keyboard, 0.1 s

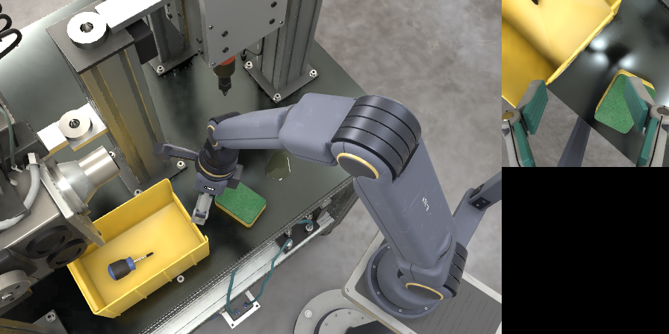R -68 884 290, -22 96 -16, 16 20 97, 76. Camera 1008, 2 93 37, 100 -3 0

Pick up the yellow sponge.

> d11 w6 e4 l2 z4
